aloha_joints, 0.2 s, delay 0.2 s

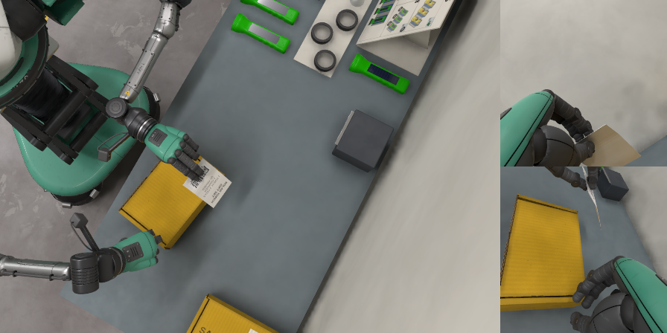R joints 99 33 -63 71 94 -85 -22, 624 -125 147, -14 -6 -99, 49 86 -12, 10, tips 15 34 124, 23 60 125, 6 60 125, -10 40 66, -22 39 59. L joints 101 43 -92 121 -7 -80 92, 633 76 199, 82 3 -57, -57 -2 -82, 0, tips 15 -40 124, 23 -52 125, 6 -52 125, -10 -43 56, -22 -42 51. Torso joints 148. Base. Camera 841 7 1339, -10 14 -99, 79 61 0
[1.765, 0.745, -1.599, 2.104, -0.127, -1.401, 1.612, 0.00, 0.015, -0.040, 0.124, 0.023, -0.052, 0.125, 0.006, -0.052, 0.125, -0.010, -0.043, 0.056, -0.022, -0.042, 0.051, 1.725, 0.582, -1.095, 1.236, 1.636, -1.489, -0.378, 0.11, 0.015, 0.034, 0.124, 0.023, 0.060, 0.125, 0.006, 0.060, 0.125, -0.010, 0.040, 0.066, -0.022, 0.039, 0.059, 0.148, 0.000, 0.000, 0.000]

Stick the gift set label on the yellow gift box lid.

[1.752, 0.462, -1.612, 2.066, -0.134, -1.607, 1.594, 0.00, 0.015, -0.048, 0.121, 0.022, -0.048, 0.123, 0.005, -0.048, 0.123, -0.010, -0.043, 0.056, -0.021, -0.042, 0.051, 1.725, 0.583, -1.094, 1.237, 1.636, -1.489, -0.377, 0.11, 0.015, 0.034, 0.124, 0.023, 0.060, 0.126, 0.006, 0.059, 0.125, -0.010, 0.041, 0.067, -0.021, 0.039, 0.059, 0.148, 0.000, 0.000, 0.000]
